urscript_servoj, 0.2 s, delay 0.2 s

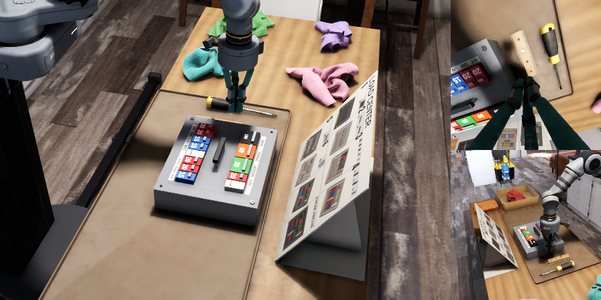R joints -34 37 48 89 -13 50 -37, 611 66 931, 0 0 -100, -35 94 0, 9. Torso joints 832. Base. Camera 836 -1157 1837, -15 75 -65, 97 22 3
servoj([-0.5969, 0.6480, 0.8450, 1.5510, -0.2298, 0.8701, -0.6373])
rq_move(236)
set_torso([0.832])
set_base([0.000, 0.000, 0.0000])

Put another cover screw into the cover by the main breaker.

servoj([-0.4040, 0.4335, 0.8948, 1.3976, -0.2706, 0.9923, -1.2890])
rq_move(243)
